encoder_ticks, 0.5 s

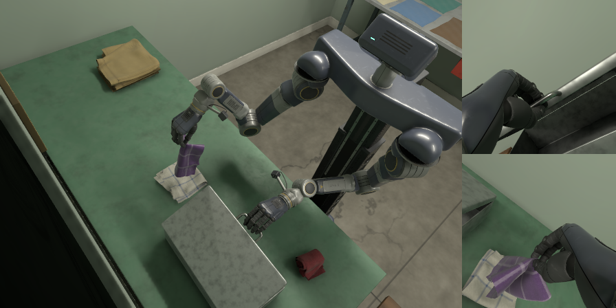R joints 40 40 -14 103 26 -102 -12, 509 -368 1062, 7 0 -100, 100 -1 7, 0, tips 14 47 122, 22 57 126, 4 56 124, -13 52 122, -27 54 110. L joints 54 -18 -82 105 -75 -25 55, 510 4 1002, 76 -5 -64, -64 3 -77, 0, tips 15 -47 121, 22 -53 124, 4 -52 123, -13 -50 122, -27 -59 110. Torso joints 637. Base. Camera 935 265 2041, -44 -40 -80, -77 63 10
2505,2505,1894,3220,2343,893,1917,0,14,47,122,22,57,126,4,56,124,-13,52,122,-27,54,110,2662,1843,1120,3237,1200,1769,2676,0,15,-47,121,22,-53,124,4,-52,123,-13,-50,122,-27,-59,110,637,0,0,2048

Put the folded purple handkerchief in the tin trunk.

2506,2505,1894,3219,2344,894,1916,0,18,68,111,20,42,119,4,50,122,-13,52,122,-27,54,110,2626,2025,1007,3235,1269,1587,2775,0,19,-67,111,20,-40,119,5,-49,122,-13,-51,122,-27,-55,109,637,0,0,2048
